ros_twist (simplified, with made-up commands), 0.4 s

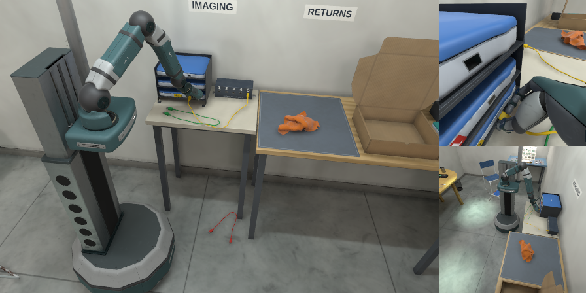R 331 527 842, -32 54 -78, 95 16 -28, 9, tips 18 15 126, 20 40 113, 6 40 64. Base. Camera 629 -952 1740, -7 77 -64, 99 11 2

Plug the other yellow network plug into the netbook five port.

twist: {linear: {x: 0.001, y: -0.003, z: 0.000}, angular: {x: 0.00, y: 0.00, z: 0.00}}
gripper: {position: 0.027}
thumb: {thumb_x: 0.008, thumb_y: -0.075, thumb_z: -0.003}
index: {index_x: 0.002, index_y: 0.023, index_z: 0.020}
middle: {middle_x: 0.000, middle_y: 0.000, middle_z: 0.000}
cmd_vel: {linear: {x: 0.000, y: 0.000}, angular: {z: 0.000}}
